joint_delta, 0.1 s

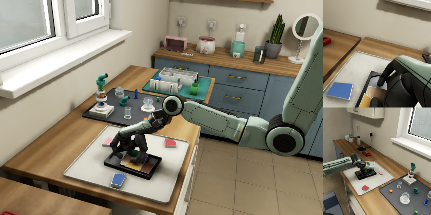R joints -14 1 96 21 -60 2, 546 226 843, -10 37 -92, 97 25 0, 18, tips 22 30 129, 23 80 130, 8 54 76, -14 52 68. Torso joints 731. Camera 12 751 1450, 53 -71 -46, -78 -63 6

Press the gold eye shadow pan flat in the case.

R500500500500500500503t500498500i500501500m500499501r500500500
